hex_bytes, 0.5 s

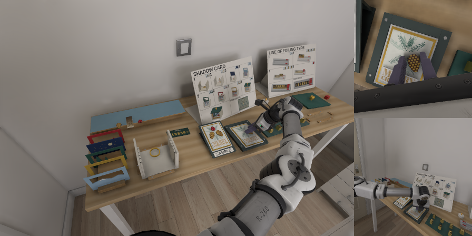R 368 594 566, -35 89 29, 65 1 76, 30. Camera 629, 0 67 74, 100 0 0

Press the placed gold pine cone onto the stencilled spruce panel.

83580978F801791801BB3
